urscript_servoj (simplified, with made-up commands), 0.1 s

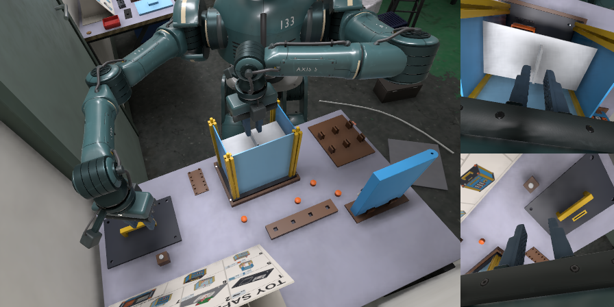R joints 95 31 -86 54 -90 98 26, 605 -275 185, 0 0 -100, -6 -100 0, 32. L joints 107 12 -88 104 107 -91 -63, 353 -26 220, 0 0 -100, -42 91 0, 20. Torso joints 329. Base. Camera 818 3 768, -57 -12 -81, -7 99 -10
right: servoj([1.6623, 0.5485, -1.4983, 0.9489, -1.5778, 1.7107, 0.4616])
right: rq_move(182)
left: servoj([1.8691, 0.2116, -1.5399, 1.8071, 1.8737, -1.5911, -1.1027])
left: rq_move(209)
set_torso([0.329])
set_base([0.000, 0.000, 0.0000])

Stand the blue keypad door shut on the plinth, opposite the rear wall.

right: servoj([1.6671, 0.5459, -1.4971, 0.9443, -1.5765, 1.7160, 0.4601])
left: servoj([1.9169, 0.2194, -1.5050, 1.7538, 1.9281, -1.6441, -1.1470])
set_torso([0.330])
set_base([0.000, 0.000, 0.0002])
